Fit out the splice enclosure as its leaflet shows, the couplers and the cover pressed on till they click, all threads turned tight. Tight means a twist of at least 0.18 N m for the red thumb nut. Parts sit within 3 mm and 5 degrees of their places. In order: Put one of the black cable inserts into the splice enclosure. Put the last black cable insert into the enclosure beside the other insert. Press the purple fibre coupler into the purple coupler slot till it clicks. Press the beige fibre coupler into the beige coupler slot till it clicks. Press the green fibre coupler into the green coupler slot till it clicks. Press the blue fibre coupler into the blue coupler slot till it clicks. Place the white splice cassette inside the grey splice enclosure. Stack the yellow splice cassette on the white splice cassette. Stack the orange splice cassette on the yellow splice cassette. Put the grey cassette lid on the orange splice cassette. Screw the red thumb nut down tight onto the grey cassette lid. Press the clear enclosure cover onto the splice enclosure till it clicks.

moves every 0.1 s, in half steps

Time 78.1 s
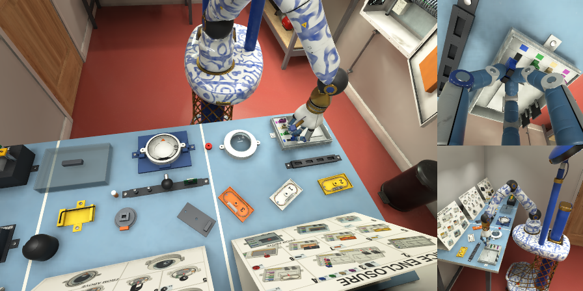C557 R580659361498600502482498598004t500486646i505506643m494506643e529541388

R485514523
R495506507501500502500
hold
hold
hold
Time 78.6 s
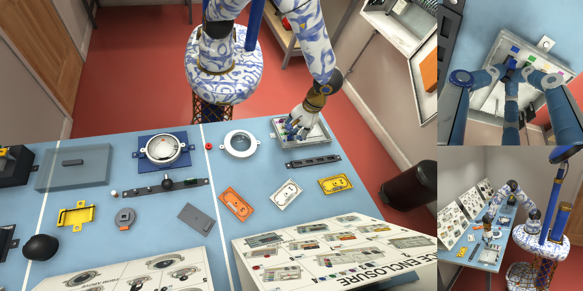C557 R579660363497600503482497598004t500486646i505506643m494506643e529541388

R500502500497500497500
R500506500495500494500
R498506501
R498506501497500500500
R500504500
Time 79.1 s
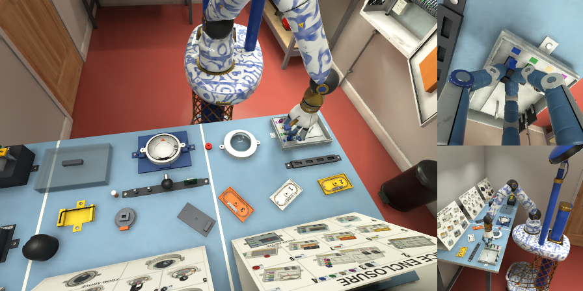C557 R579662363500600500481500598004t500486646i505506643m494506643e529540389

R500504500
hold
R500502500
R500502500
R500504500
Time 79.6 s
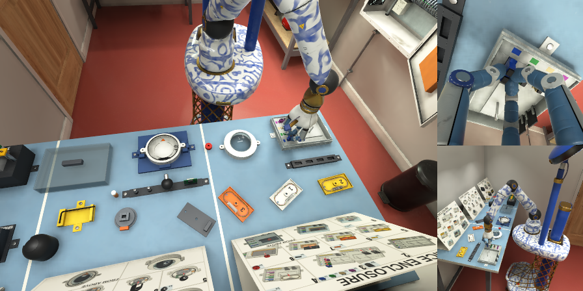C557 R579663363500600500481500598004t500486646i505506643m494506643e530541389

R500508500
R500510500
hold
hold
hold
R500502500t500533476i469479467m530480469
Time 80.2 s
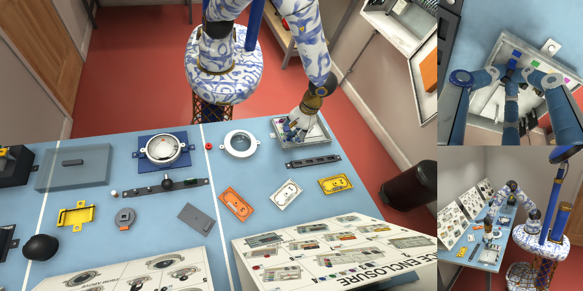C557 R579664363500600500482500598004t500486646i505506643m494506643e530542388

R500506500t500541464i462475449m537476451
R500510500t500541463i462475448m538476450
R500512500t500541463i462474447
R500514500t500540464
R498518501t500540465i462474448
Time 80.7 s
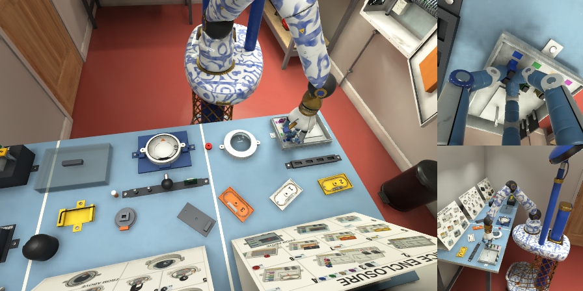C557 R579665363500600500481500598002t500488645i504507643m495507642e531542387

R498522501
R502500499500500500500
R500500500
hold
hold
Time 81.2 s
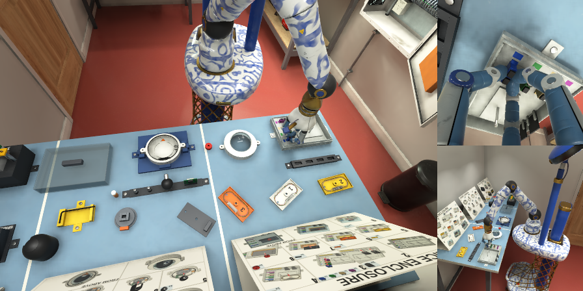C557 R579666362500600500482500598003t500488645i504507643m495507642e531542387

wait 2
Rt500538467i463474451m536475454
R500500503t500521487i478484481m522485482
R500498503t500499500i499500500m501500500
Ri500501500m500501500
Rt500500499i501501500m499501500
Rt500500499i501501499m500501499
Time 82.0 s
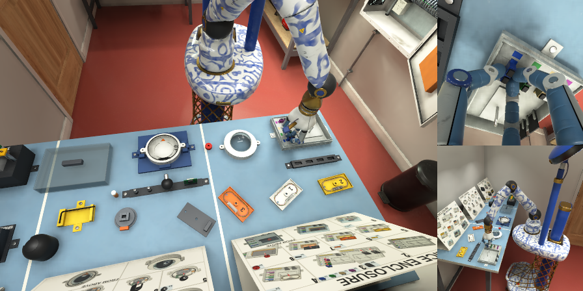C557 R579665363500600499482501598008t500485645i506508644m493508644e531542388

Rt500498499i501501499m499501499
Rt500495500i507502501m494502501
Rt500493501i509502502m492502502
R500496500t500496502i509502503m492502503
R499484498t500499501m494501502
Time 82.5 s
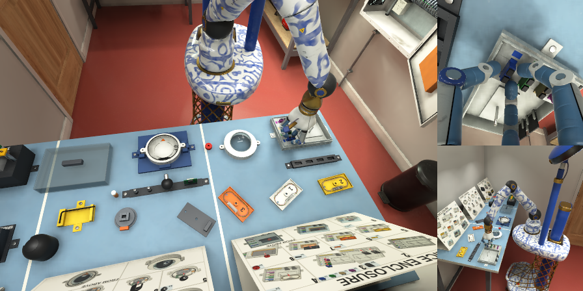C557 R579665363500600500481500598024t500478646i516510646m485510645e531542388

R499472498
R500476500i502500500m498500501
hold
Ri501500500
hold
Rm499500500
Rt500491503i508504503m492504503
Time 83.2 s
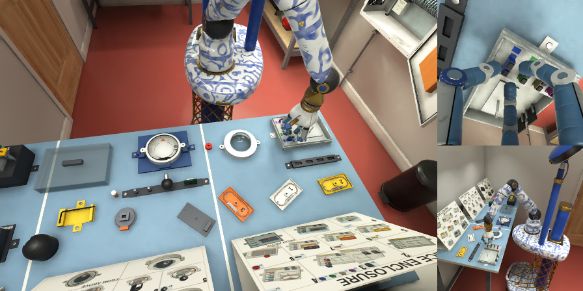C557 R579661363500600499482501598027t500478647i518511647m481511647e529540389

Rt500472506i525514506m475514506
Rt500457504i541524503m459524503
Rt500453497i543525497m457525497
Rt500467494i530517494m471517494
Rm477513493
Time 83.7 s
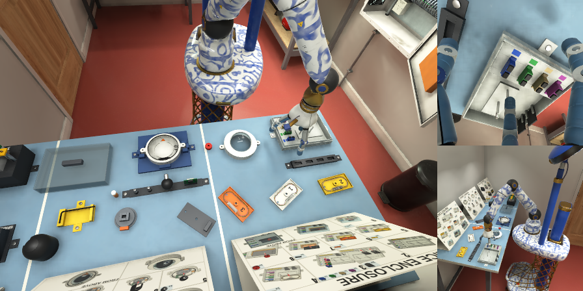C557 R578661362500600499482501598128t500421648i568539648m449529653e529540389

Rm475515491
Rm472516489
Rm469518488
R508500506502498499500m466520485
R507500505502500499500t500506500i498499500m478513491
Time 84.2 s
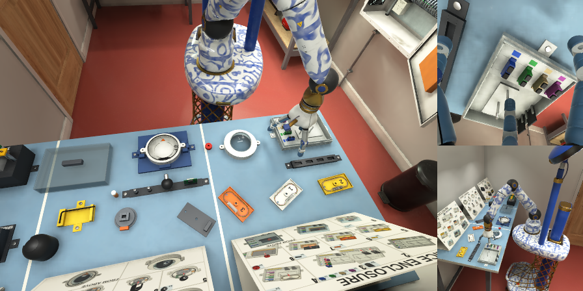C557 R578661362500600500482500598134t500418647i571541647m446531652e528540389

R506490495502514499500t500512500i493496500m490506494
R503480482500530500500t500514500i490494500m497502495
R494480458500550500500t500512500i491495500m504497498
R485488437500566500500t500509500i491495500m509494500
R484496430500574500500t500506500i491495500m510494500
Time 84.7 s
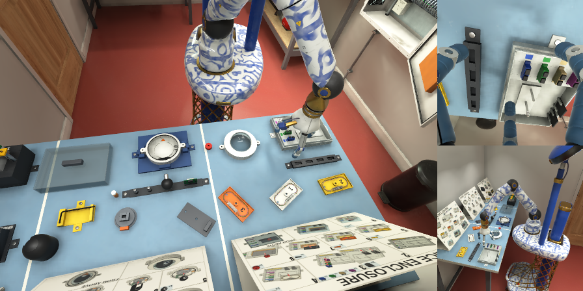C557 R577657352500600500522500598110t500437647i557533647m447530647e528540389

R485500432500574500500t500505500i491495500m510494500
R488500435500574500500t500505500i491495500m510494500
R486498436500576500500t500506500i491495500m510494500
R486500436498576501500t500507500i491495500m510494496
R486500436498576501500t500508500i490494499m511494492
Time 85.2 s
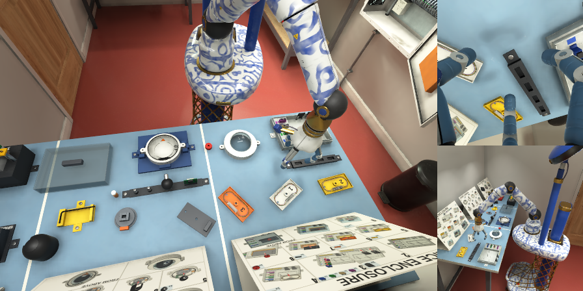C557 R573657335500600500579500561081t500447647i543525647m463521644e530545384

R487502438500574500500t500508500i490494495m511494488
R486506436500576500500t500508500i490494491m510495490
R485512435500576500500t500511494i489494487m509495494
R485516435498574501500t500512490i490494491m509495498
R486526436498572501500t500512487i491495495m505497499
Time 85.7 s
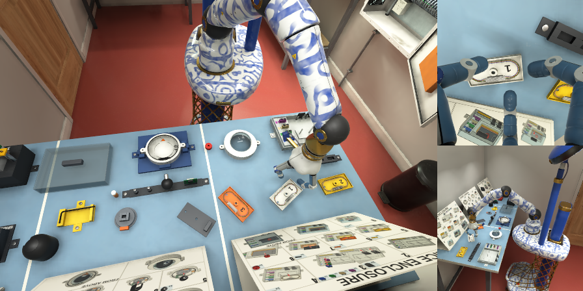C557 R569660318500600500600500497045t500464639i526515634m478512633e534553378

R489534439500566500500t500511491i491495498m505497499
R490540454500548500500t500508496i495497499m504497500
R491540471497526500500t500506499i495497500
R495526488497510500500t500506500i496498500m502499500
Rt500507500
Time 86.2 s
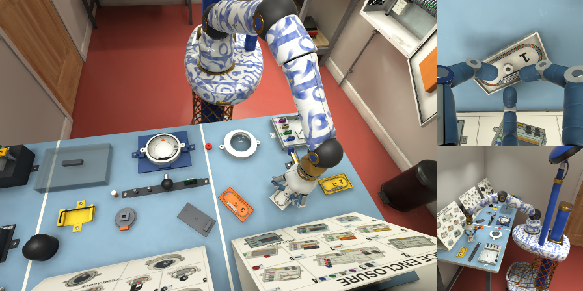C557 R567668309500600500595500468027t500475633i518511633m483509633e537564372

R500500500
Rt500501498i497498498m503498498
R500502500t500501500i500499500m501500500
R497512500t500501500
R496524498500502500500i501501501m499501501
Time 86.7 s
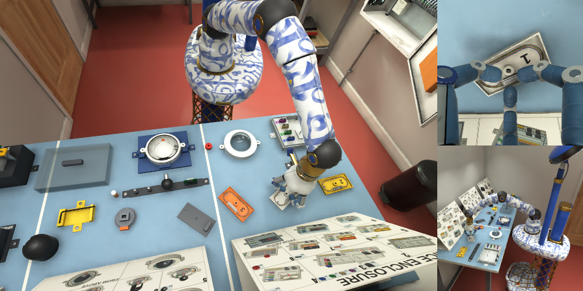C557 R567670309500600500595500468021t500480632i516509632m484509632e537565372

R496528498
R499524498t500503500i498499500m502498500
R500514500t500505500i496497500m504497500
R500506500t500505500i496497500m504497500
Rt500504500i496498500m504498500
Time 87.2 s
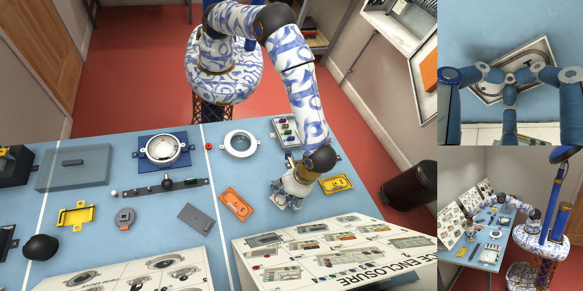C557 R567674309500600500594500467013t500485632i513507633m488506632e537568371

Rt500499500i495498500m504498500
Ri500500499m504498500
Rt500501499i498499498m501500499
Rt500504498i495497496m504499497
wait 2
R502474506500504500500
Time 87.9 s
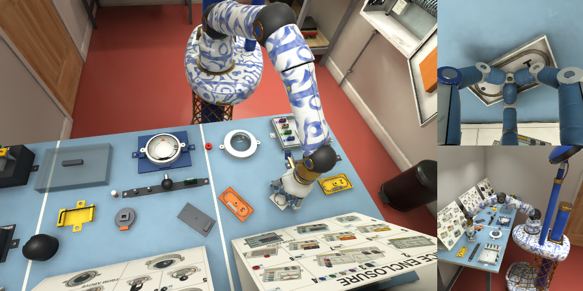C557 R567674309500600500594500466010t500486632i512507632m490506632e537568371

R510446518502508499500
R528428550502514499500i496498498m502498498
R543428581502520499500
R557442603503524500500m503498498e529426572
R562460615504528499500i496497497e533438571
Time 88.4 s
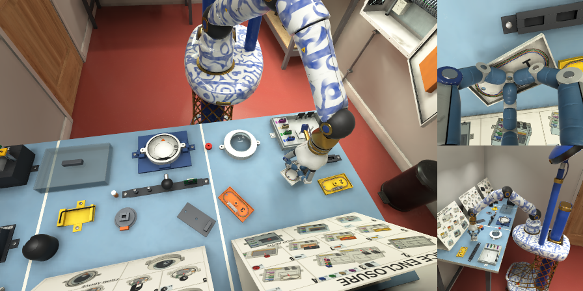C557 R577658327501600500587499451010t500486632i511507632m490506632e540552383

R567478621504528499500t500503498i495497497m504498497
R567488621504528499500t500504498
R567494621504528499500
R565498620504528499500
R563502620504526499500m504497497
